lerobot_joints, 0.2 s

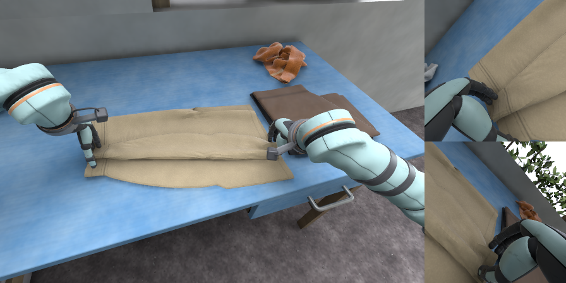R joints 40 59 -18 134 73 -118 101, 505 -254 840, 10 -2 -99, 98 -15 11, 29, tips 13 19 104, 18 60 105, 3 60 105. L joints 121 64 -110 108 -114 69 -118, 549 177 836, -31 -6 -95, -93 -18 32, 66, tips 12 0 104, 18 -78 105, 3 -79 105. Torso joints 133. Base. Head -11 34. Camera 224 -18 1233, 62 -16 -77, -19 -98 6
{"right_j1.pos": 40.0, "right_j2.pos": 59.3, "right_j3.pos": -17.6, "right_j4.pos": 134.3, "right_j5.pos": 73.0, "right_j6.pos": -118.2, "right_j7.pos": 100.8, "right_grip.pos": 36, "right_thumb_x.pos": 12.8, "right_thumb_y.pos": 18.6, "right_thumb_z.pos": 104.1, "right_index_x.pos": 17.7, "right_index_y.pos": 59.8, "right_index_z.pos": 105.2, "right_middle_x.pos": 3.4, "right_middle_y.pos": 60.4, "right_middle_z.pos": 104.8, "left_j1.pos": 120.6, "left_j2.pos": 64.4, "left_j3.pos": -110.4, "left_j4.pos": 107.7, "left_j5.pos": -114.1, "left_j6.pos": 69.3, "left_j7.pos": -118.0, "left_grip.pos": 82, "left_thumb_x.pos": 12.5, "left_thumb_y.pos": 0.4, "left_thumb_z.pos": 104.5, "left_index_x.pos": 18.2, "left_index_y.pos": -78.4, "left_index_z.pos": 105.2, "left_middle_x.pos": 3.1, "left_middle_y.pos": -78.8, "left_middle_z.pos": 105.1, "t1.pos": 133.5, "forward.pos": 0.0, "left.pos": 0.0, "turn_left.pos": 0.0, "pan.pos": -11.5, "tilt.pos": 34.4}

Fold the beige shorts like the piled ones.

{"right_j1.pos": 40.0, "right_j2.pos": 59.3, "right_j3.pos": -17.6, "right_j4.pos": 134.3, "right_j5.pos": 73.0, "right_j6.pos": -118.2, "right_j7.pos": 100.8, "right_grip.pos": 30, "right_thumb_x.pos": 13.2, "right_thumb_y.pos": 23.7, "right_thumb_z.pos": 103.6, "right_index_x.pos": 17.7, "right_index_y.pos": 56.2, "right_index_z.pos": 104.7, "right_middle_x.pos": 3.4, "right_middle_y.pos": 58.8, "right_middle_z.pos": 104.8, "left_j1.pos": 120.6, "left_j2.pos": 64.4, "left_j3.pos": -110.3, "left_j4.pos": 107.6, "left_j5.pos": -114.1, "left_j6.pos": 69.3, "left_j7.pos": -118.1, "left_grip.pos": 82, "left_thumb_x.pos": 12.6, "left_thumb_y.pos": -0.5, "left_thumb_z.pos": 104.5, "left_index_x.pos": 18.4, "left_index_y.pos": -78.2, "left_index_z.pos": 105.2, "left_middle_x.pos": 3.1, "left_middle_y.pos": -79.0, "left_middle_z.pos": 105.1, "t1.pos": 133.4, "forward.pos": 0.0, "left.pos": 0.0, "turn_left.pos": 0.0, "pan.pos": -11.3, "tilt.pos": 34.5}
